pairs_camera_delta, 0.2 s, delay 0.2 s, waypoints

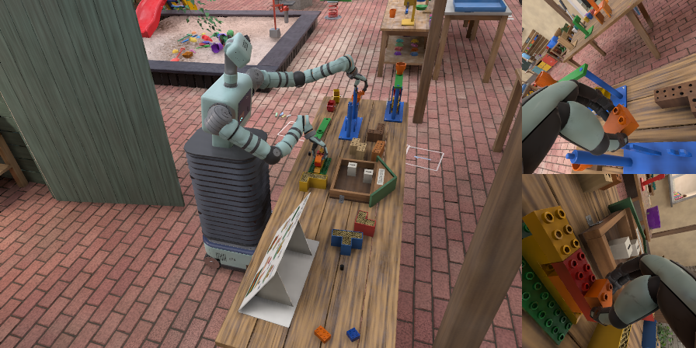R 302 -85 1980, -6 97 23, 94 13 -30, 26, tips 12 21 104, 19 59 105, 6 59 104. L 566 -473 2159, 7 80 59, -96 21 -17, 26, tips 12 -20 104, 20 -59 105, 5 -59 105. Base. Camera 1946, -7 -80 -59

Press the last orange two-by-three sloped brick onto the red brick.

R: position x=+1 y=+9 z=+4 rotation rx=+0.1 ry=-0.1 rz=+0.2 grip=-15 thumb thumb_x=+3 thumb_y=+26 thumb_z=-10 index index_x=-1 index_y=-12 index_z=-3 middle middle_x=-1 middle_y=-13 middle_z=-4 | L: position x=+2 y=+1 z=-1 rotation rx=+0.2 ry=-0.3 rz=-0.4 grip=-15 thumb thumb_x=+2 thumb_y=-20 thumb_z=-6 index index_x=-1 index_y=+10 index_z=-2 middle middle_x=-1 middle_y=+9 middle_z=-3 | base forward=+0 left=+1 turn_left=+0.0
